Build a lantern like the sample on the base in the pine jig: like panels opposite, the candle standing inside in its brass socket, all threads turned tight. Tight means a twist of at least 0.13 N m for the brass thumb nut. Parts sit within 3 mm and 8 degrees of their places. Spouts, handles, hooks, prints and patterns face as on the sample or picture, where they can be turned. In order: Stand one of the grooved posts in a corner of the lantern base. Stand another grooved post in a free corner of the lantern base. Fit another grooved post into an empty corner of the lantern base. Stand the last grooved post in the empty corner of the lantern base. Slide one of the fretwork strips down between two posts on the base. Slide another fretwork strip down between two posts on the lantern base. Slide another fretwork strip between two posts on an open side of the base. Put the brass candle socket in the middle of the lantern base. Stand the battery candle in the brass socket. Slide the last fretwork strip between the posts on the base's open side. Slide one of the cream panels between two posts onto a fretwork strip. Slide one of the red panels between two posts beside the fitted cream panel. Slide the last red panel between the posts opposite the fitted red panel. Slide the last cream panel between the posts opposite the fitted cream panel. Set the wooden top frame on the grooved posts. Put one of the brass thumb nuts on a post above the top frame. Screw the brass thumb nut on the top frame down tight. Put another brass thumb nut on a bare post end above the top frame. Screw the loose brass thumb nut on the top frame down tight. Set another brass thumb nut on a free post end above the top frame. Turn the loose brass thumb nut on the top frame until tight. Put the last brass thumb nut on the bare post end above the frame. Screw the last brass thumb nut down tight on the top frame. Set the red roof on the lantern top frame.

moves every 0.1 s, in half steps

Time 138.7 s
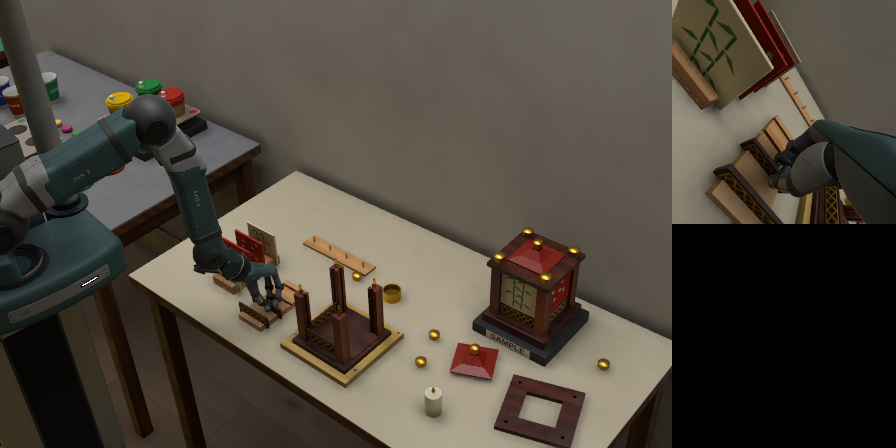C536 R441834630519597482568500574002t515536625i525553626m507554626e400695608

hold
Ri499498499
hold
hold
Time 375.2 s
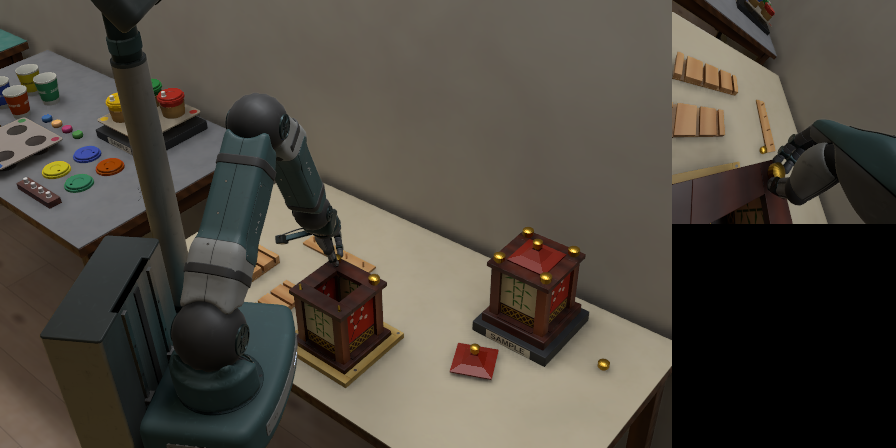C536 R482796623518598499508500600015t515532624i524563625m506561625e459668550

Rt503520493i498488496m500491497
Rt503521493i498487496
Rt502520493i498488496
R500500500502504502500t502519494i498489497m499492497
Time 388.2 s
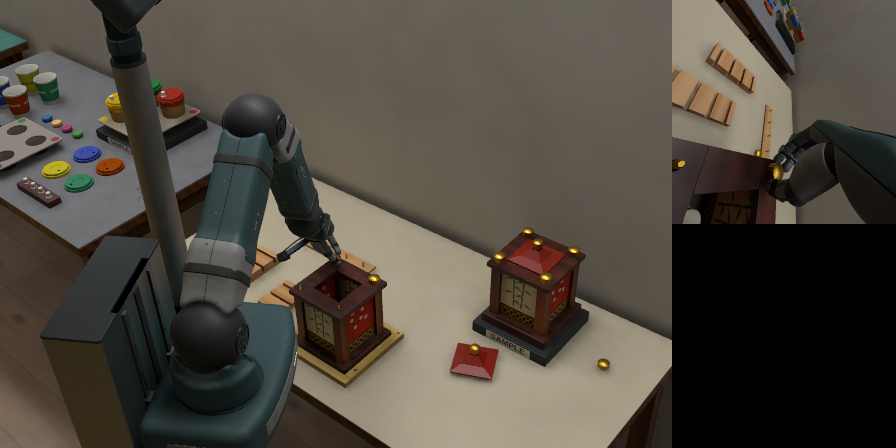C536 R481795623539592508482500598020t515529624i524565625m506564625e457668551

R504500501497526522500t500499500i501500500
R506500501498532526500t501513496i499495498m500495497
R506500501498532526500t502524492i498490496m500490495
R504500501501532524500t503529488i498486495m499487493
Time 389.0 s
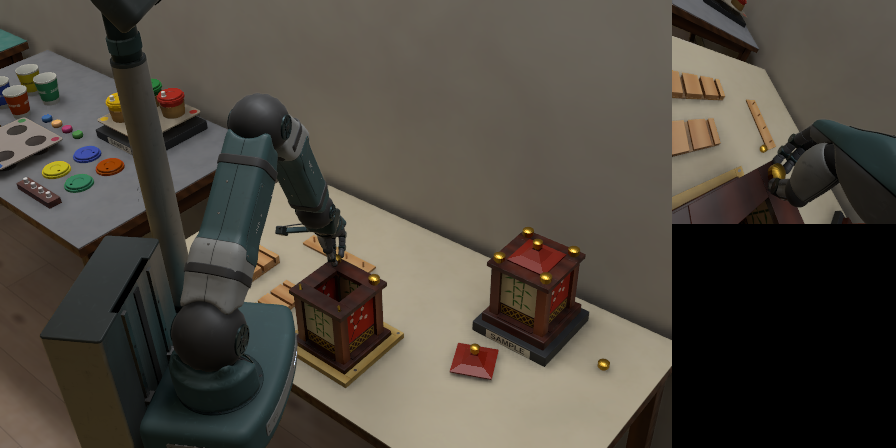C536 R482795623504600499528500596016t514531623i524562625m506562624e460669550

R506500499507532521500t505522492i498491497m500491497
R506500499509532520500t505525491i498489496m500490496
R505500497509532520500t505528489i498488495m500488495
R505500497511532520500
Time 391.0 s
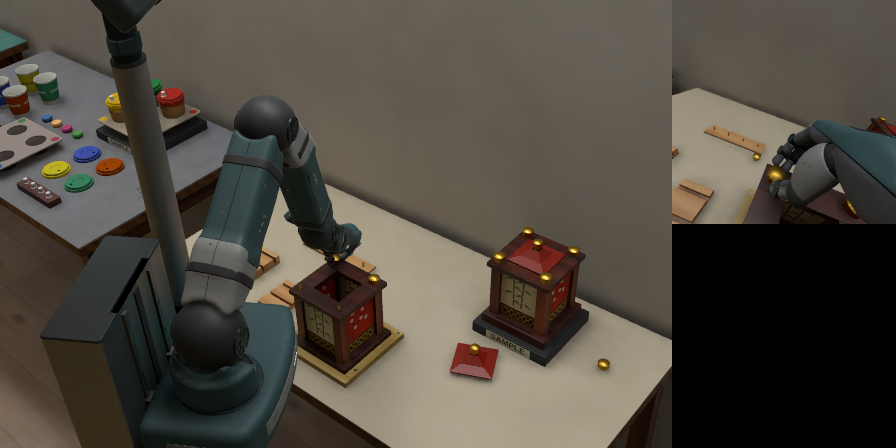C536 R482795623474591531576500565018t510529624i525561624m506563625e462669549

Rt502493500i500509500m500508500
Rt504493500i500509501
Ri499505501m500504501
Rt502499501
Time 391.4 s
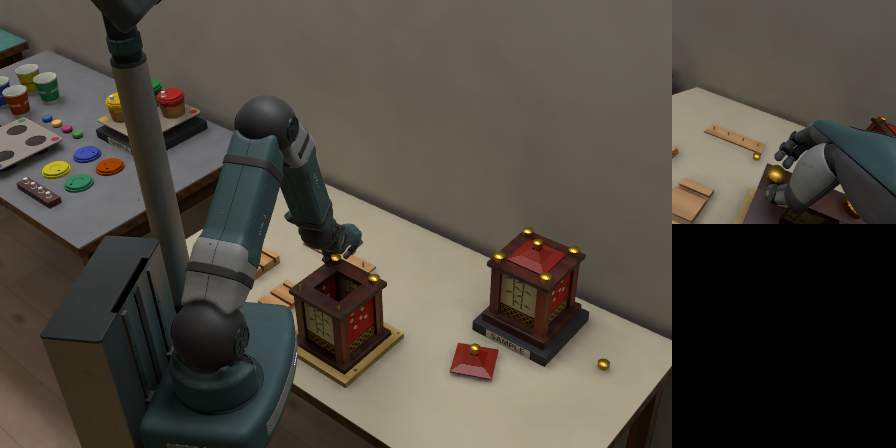C536 R482795623474592530576500565033t514522624i524571625m506570625e462669549

Rt501500500
Rt501501500
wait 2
R498500502488480486500
R497500506477462474500
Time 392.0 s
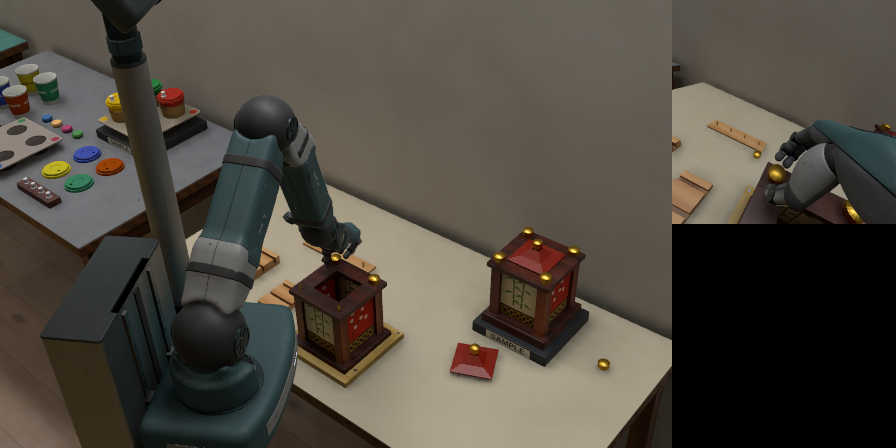C536 R482795623477595523569499572033t515523624i524570625m507571625e462669549

R495498505474454470500
R495498505478452471500
R495498505482452469500
R493500503484452469500
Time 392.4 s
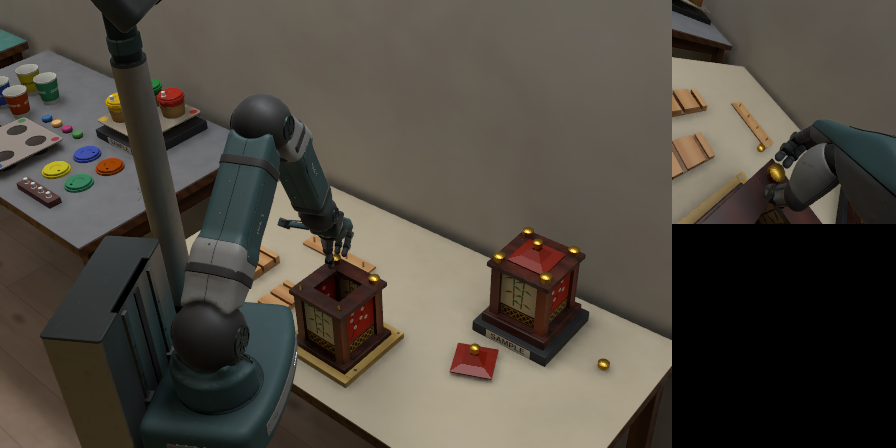C536 R482795623495600503541499591033t515523624i524570625m507571625e461669550

R494500501488454470500
R494500501492454469500
R494500501495454467500
R492500499497452465500t500505500i500494500m500494500
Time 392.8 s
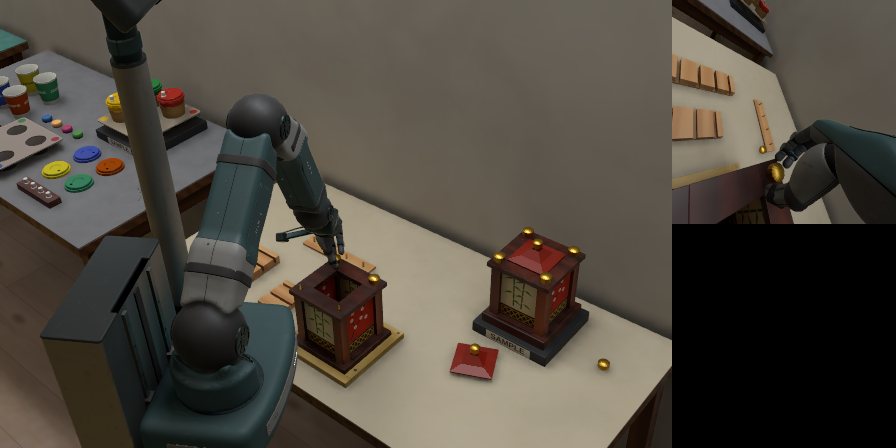C536 R482795623519598499507500600032t515523624i524570625m507571625e459669550

R492500497500452462500t500511500i500489500m500489500
R493500495503454462500t500502500i500499500m500498500
R494500497503472476500t501512497i499495498m500495497
R498500500501492494500t502520493i498490496m499492495
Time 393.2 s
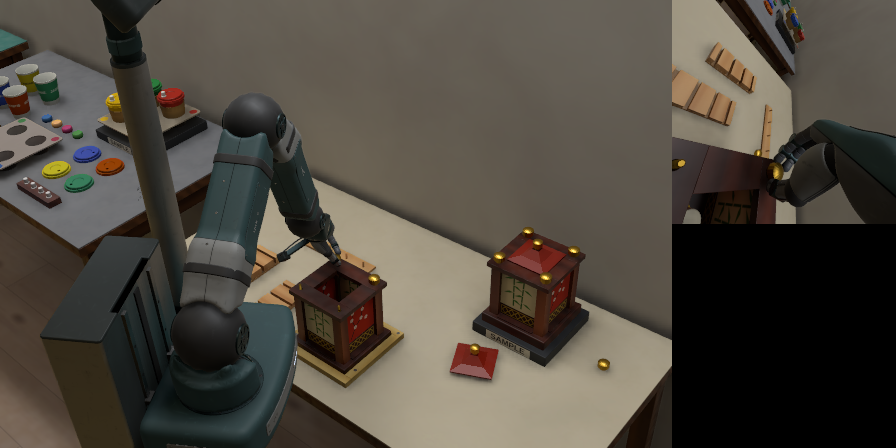C536 R481795623539592508481500598019t515530624i523564625m507564624e457668550

R502500500498512512500t503524491i498488496m499489495
R504498503497526522500t503524491i499488496
R504498503498532526500t503524491i499487496m500491497
R506498503498532526500t503526490i498487496m500490496
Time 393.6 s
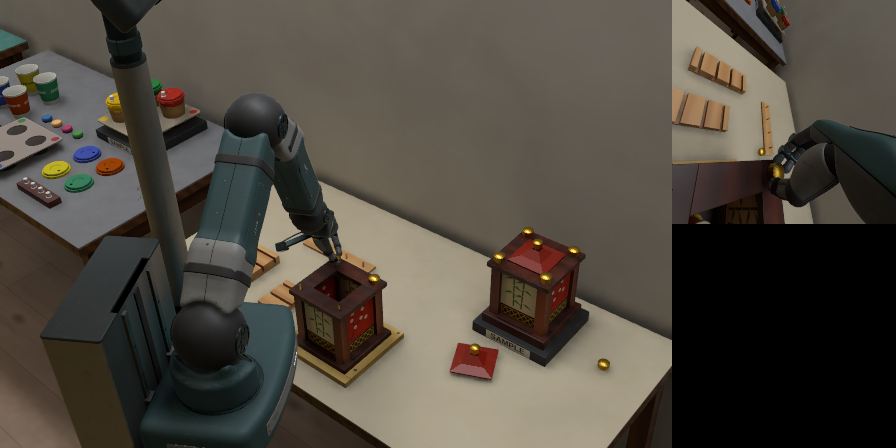C536 R481795623525597501499500600016t514532623i524563624m506562624e458668550

R506500503501532524500
R506500501502532525500t505528489i497486496m499488496
R506500501503532523500
R506500499505532523500
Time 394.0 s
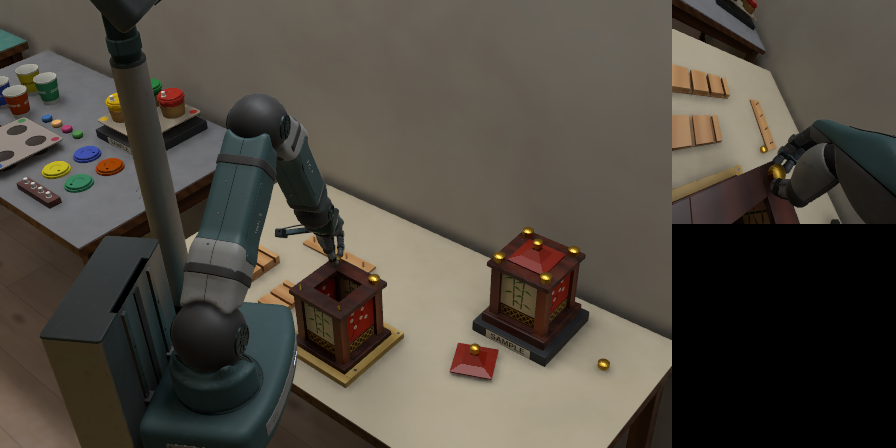C536 R481795623508600498522500598015t511532623i524561625m506562624e459668550

R506500499505532521500t509528488i498488495
R508500499507532521500
R508500497509532522500
R507500497509532522500
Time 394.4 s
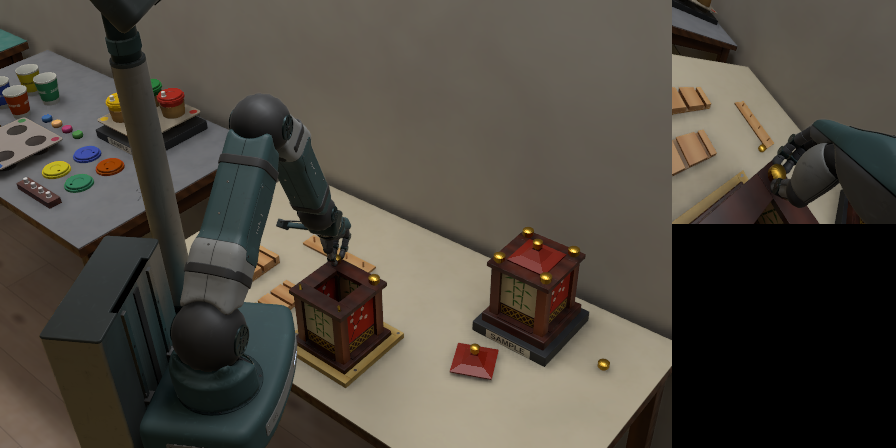C536 R482795623493600504544500590014t511532623i524561625m506562624e460669550

R507500497511532520500t511528488
R507500497513532520500
R505500497515532520500
R505500497515532520500
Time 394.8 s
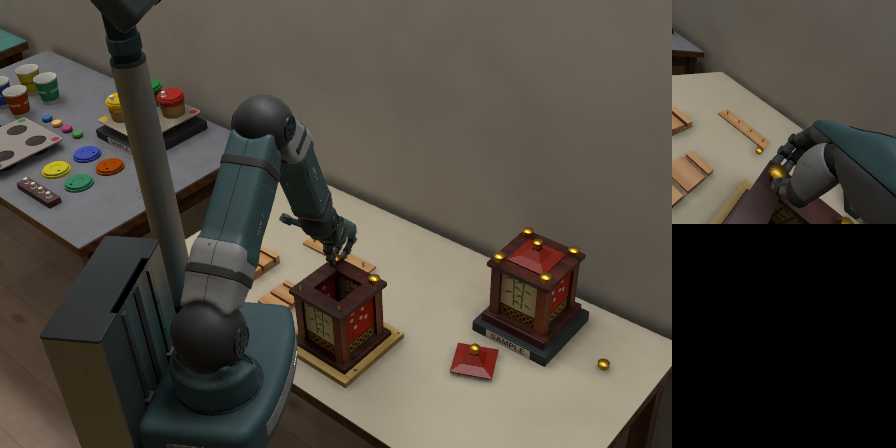C536 R482795623481597517563499578014t510533623i524562625m505562624e461669549

R505500497517532521500t512527489i497486495m500487495
R505500495517530519500
R505500497512520514500
Rt515527489
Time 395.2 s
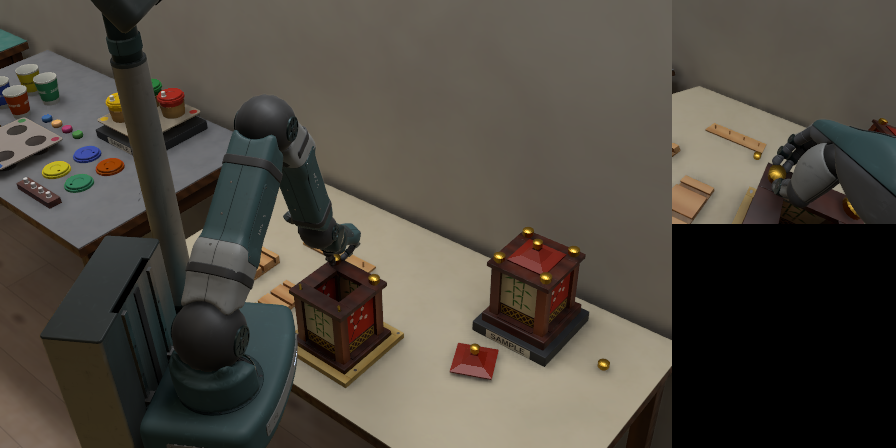C536 R482795623474592530575500566013t509533623i524561625m506562625e462669549

hold
R502500500500502500500
Rt516526490
hold
Rt517525490
hold
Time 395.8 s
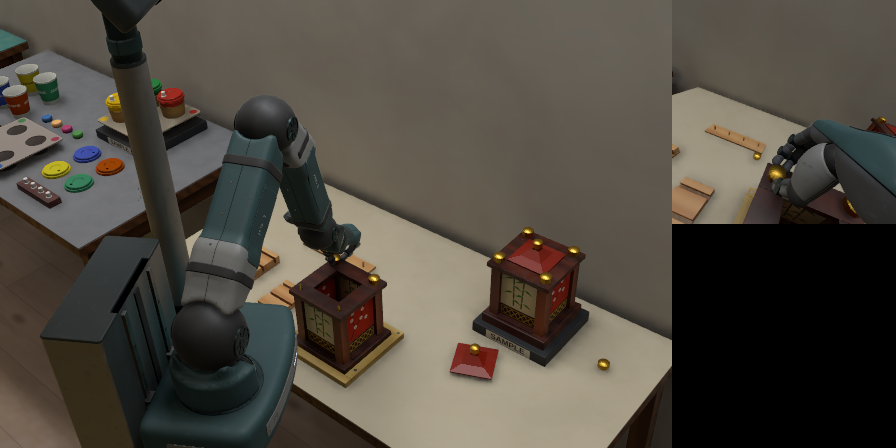C536 R482795623474592530576500565013t509533623i524561625m506562625e462669549

Rt513519494i497491497m500490496
Rt505507499i499497499m500497499
Rt500499500i500501500m500501500
Rt500497500i500503500m500504500
R502502500500500500500t501496500i500505500m500505500
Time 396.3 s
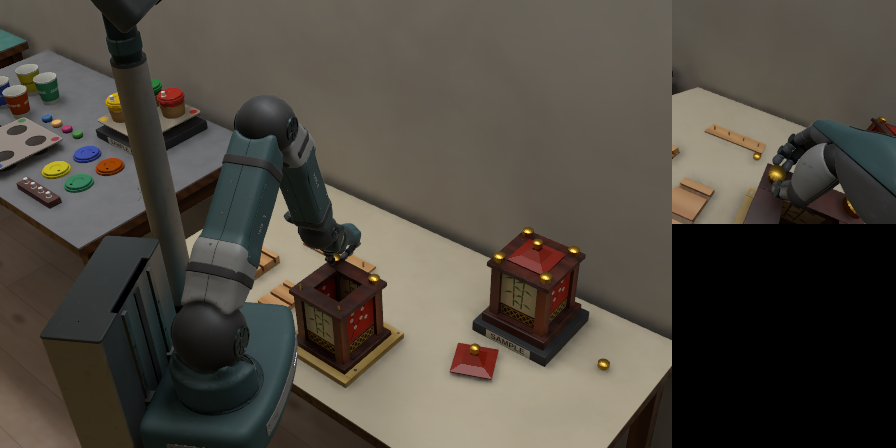C536 R482795623474592530576500565017t508531623i524562625m506563625e462669549

Rt504491500i500509500m500508500
Rt506491501i500507500m500505500
Rt505495501i500504500
Rt503499501
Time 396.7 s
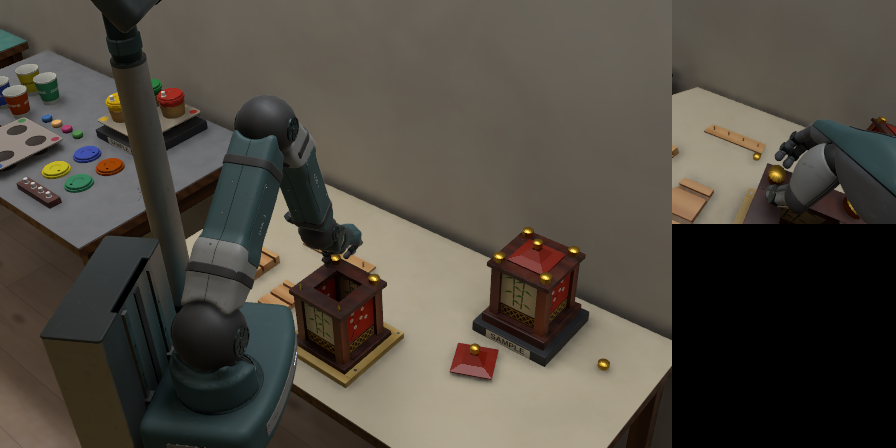C536 R482795623474592530576500565034t514522624i524571625m506571625e462669550

hold
hold
R498498502488482488500
R495498505477462474500
R495500507474452470500
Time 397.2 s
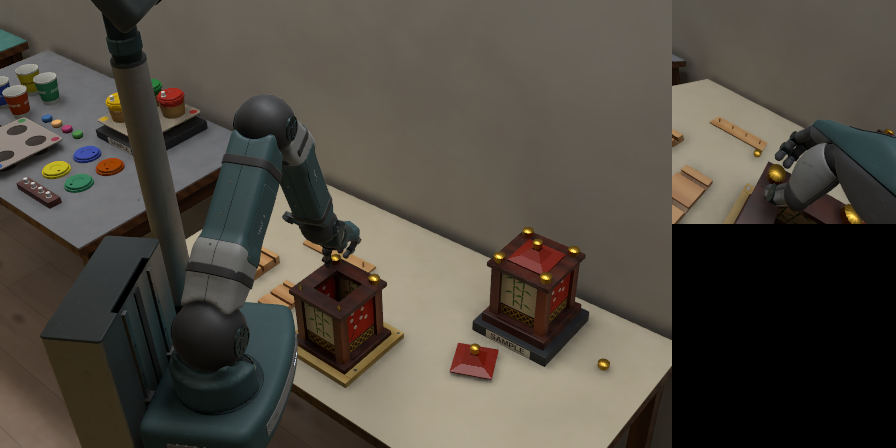C536 R482795623479596520566499575033t515522624i524571625m506571625e462669549

R495500505478452471500
R495500503482452469500
R495500503486452470500
R493500503488454468500
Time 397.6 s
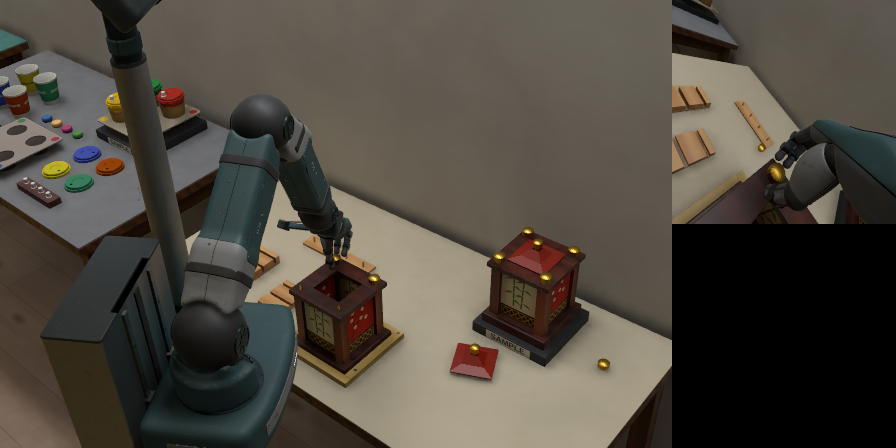C536 R482796623495600503540499591033t515522624i524571625m506571625e460669550

R492500501490454468500
R492498499495454467500
R494498497497452465500t500507500i499495500m500495500
R492500497500452462500t500512500i499489500m500489500
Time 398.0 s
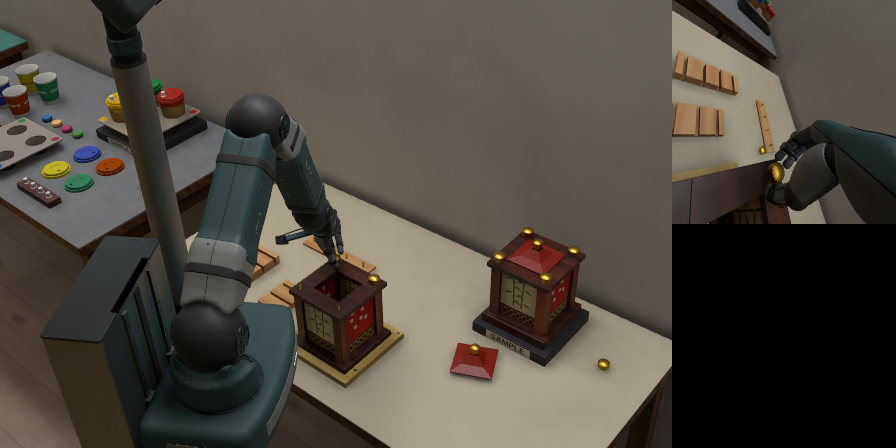C536 R482795623522597500503500600031t515524624i524570625m506570625e459668550

R492500497503454462500t500506500i500494500m500495500
R494500497503472476500t501508498i500497499m500497499
R498500500501492494500t502516494i499494497m500495497
R502500500498512512500t502525490i498489496m500490495
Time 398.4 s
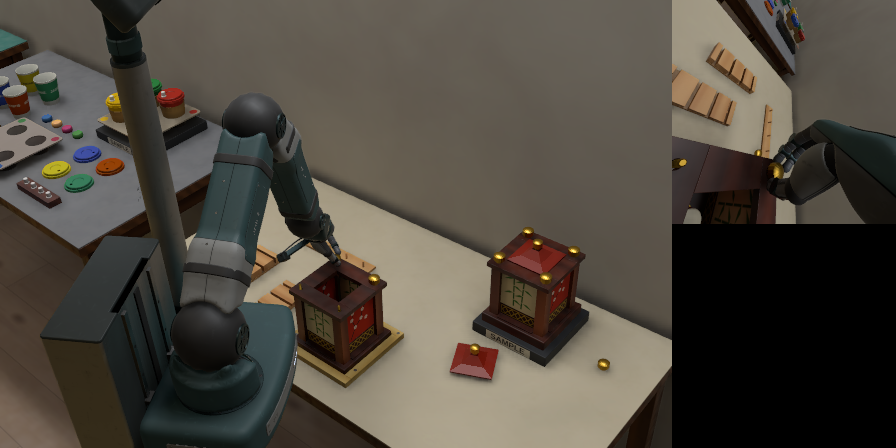C536 R481795623539592507482500598017t515531624i524564625m506563624e457668551

R504498503497526522500t502525490i498488496m500490495
R505498505498532526500t503526489i498487496m499489495
R506498503498532526500i498488496
R506498503501532524500m499490496
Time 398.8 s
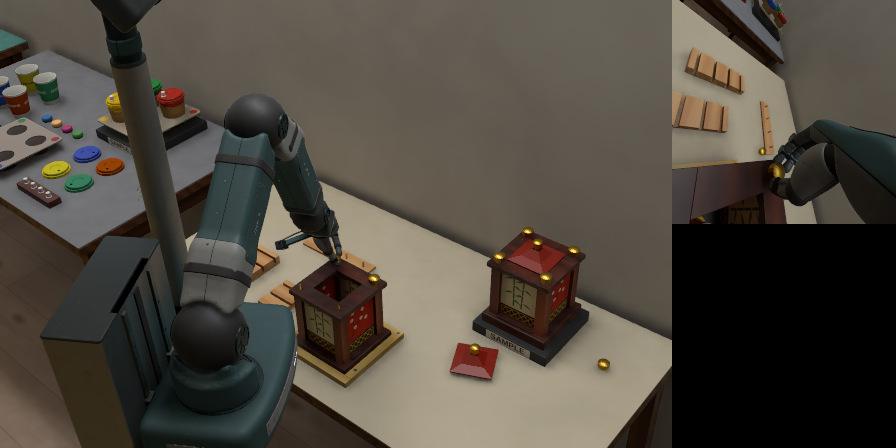C536 R481795623525597501499500600015t513532624i524563624m506563623e458668550

R506500503502532525500t506526489
R506498501505532523500
R508498501505534523500
R508500499505534523500t510526489
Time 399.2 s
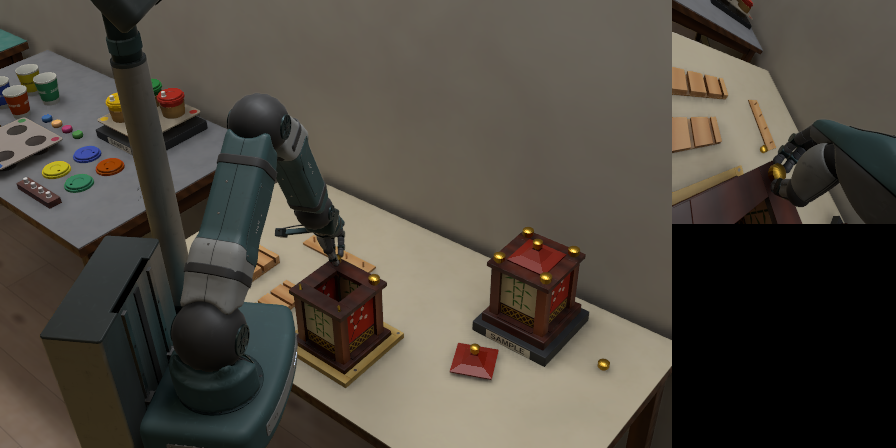C536 R481796623506600499525500597015t510533623i524562624m506562623e460669550

R506500499507532521500
R506498499509532522500
R506498499509534522500t513526489
R506500499511534522500
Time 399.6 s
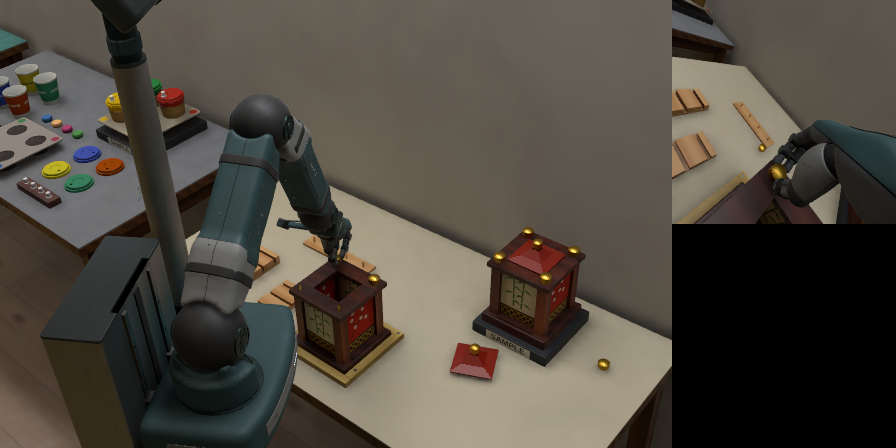C536 R482795623491599505546500589014t508534623i524562624m506563624e461669550

R507500497513532520500
R507498497515532520500t515525490m500489496
R507498497515534520500
R507500497517532521500
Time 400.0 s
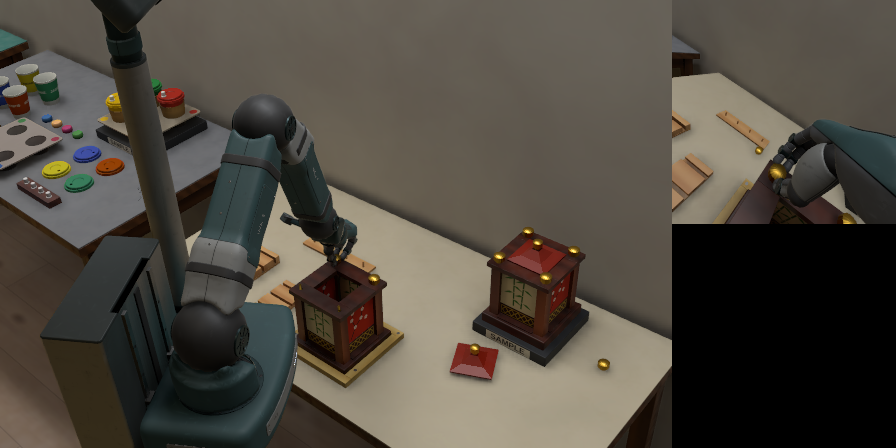C536 R482795623481597516563500578014t508534622i524563624m506563624e462669549

R505498497519530519500t516525489i497488495
R504498499514520514500
hold
R504500503502504502500t518525490i497488496m499488495
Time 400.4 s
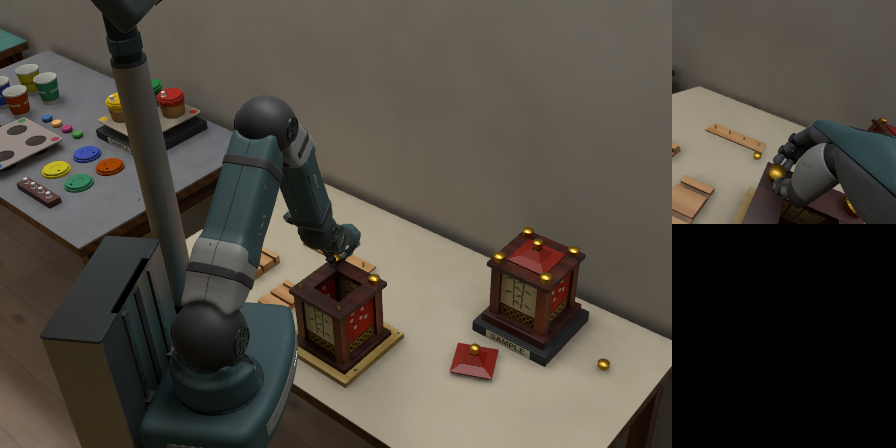C536 R482795622474592530575500566013t508534622i524562624m506563624e462669549

hold
R502500502
Rt519526489
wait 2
R500500502500500500500t520526488
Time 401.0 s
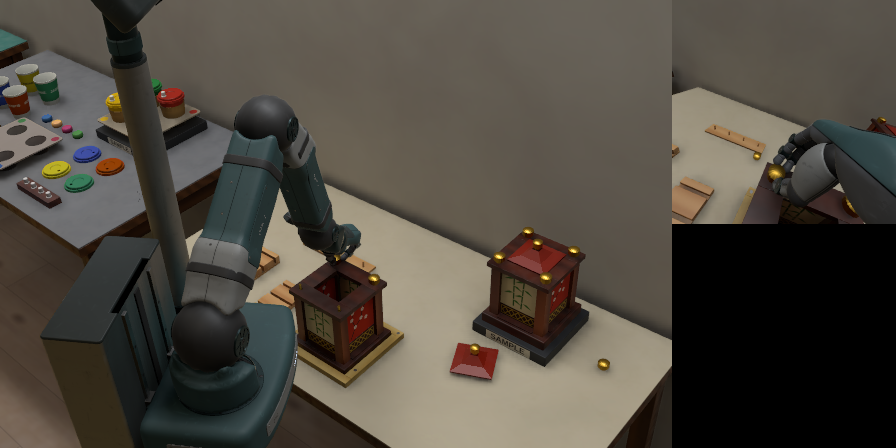C536 R482795622474592531575499566013t509534623i524562624m505562624e462669549

hold
hold
hold
Rt511516494i498492497m500493497
Rt502503500i500499500m500499500
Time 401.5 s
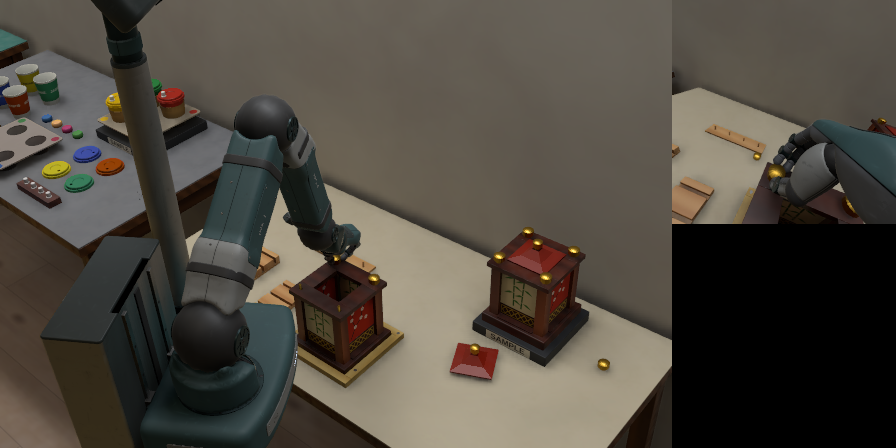C536 R482795622474592531575499566015t512533623i524563624m505563624e462669549

R501502504500502502500t500498500i500502500m500502500
Rt501497500i500504500m500504500
Rt502492500i500508500m500508500
Rt504492501i500508501m501508501
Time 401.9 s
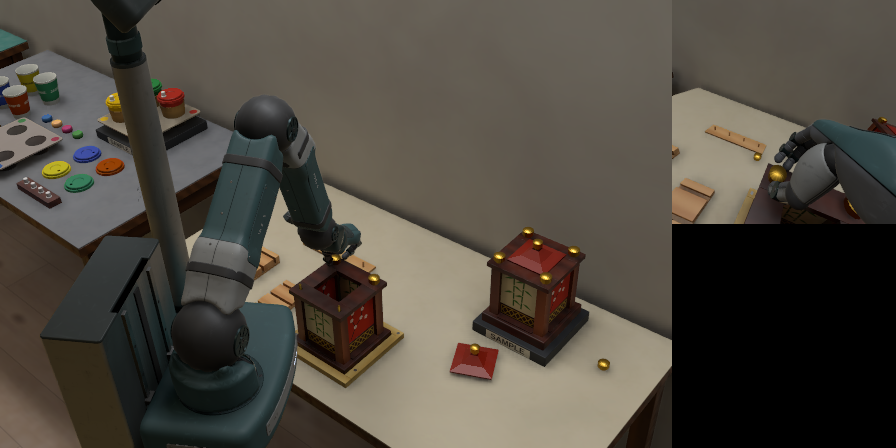C536 R482795623474591531576500565027t512526624i524569625m505569624e462669550

Rt504493501i500503501m501504501
Rt502497501
Rt501500500i500499500
Rt500501500
hold
Ri500501500
hold
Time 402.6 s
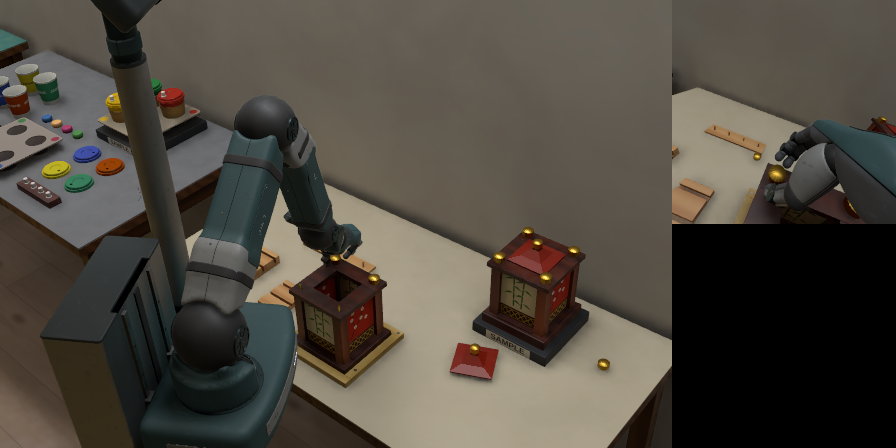C536 R482795623474592531576500565033t515523624i524571625m506571625e462669550

R500490498
R500472498
R500458500
R500456500
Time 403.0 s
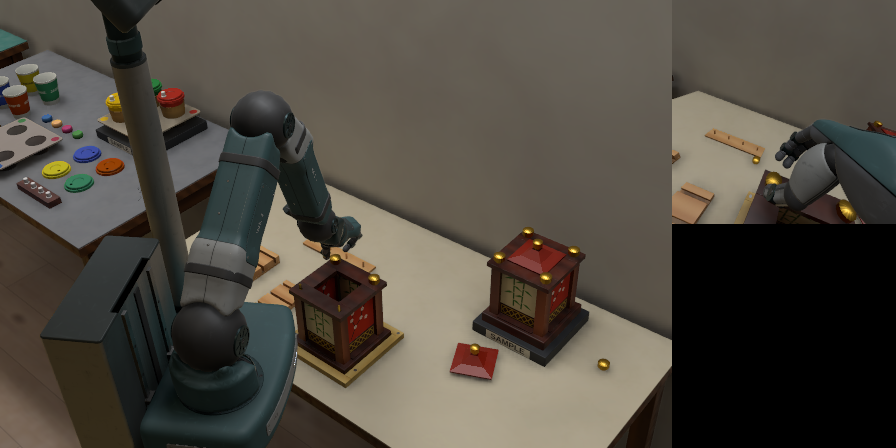C536 R482790623474592531576500565033t515523624i524571625m506571625e461666547

R500466500
hold
R500496500
hold
hold
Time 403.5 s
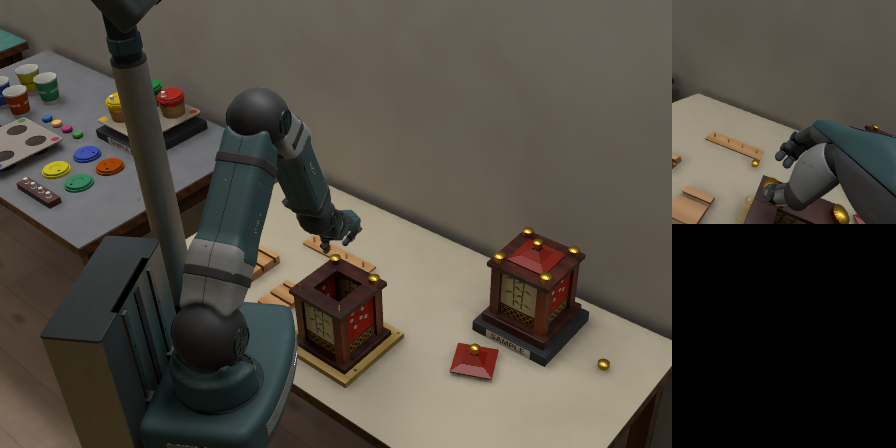C536 R482786623474592531576500565033t515523624i524571625m506571625e460663544

B502500497
B508500488
B518500473
B528499456
